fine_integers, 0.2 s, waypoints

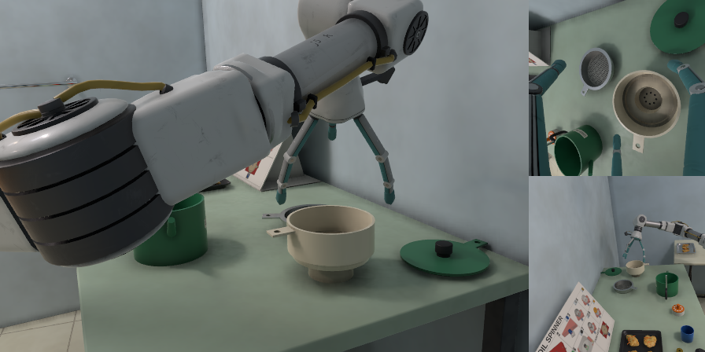R 734 -226 158, 27 48 -83, -42 -72 -56, 175, tips 0 -96 200, 83 48 200, -83 48 200. Base. Camera 350 -849 342, 37 90 -24, 92 -40 -4
73398,-22595,15847,-24771,6616,-1927,17490,0,-9620,19957,8323,4797,19961,-8321,4797,19962,0,0,0

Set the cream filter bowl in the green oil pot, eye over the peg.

73647,-22235,15595,-24685,6694,-1938,17490,0,-9617,19958,8319,4795,19963,-8318,4795,19963,5,3,5
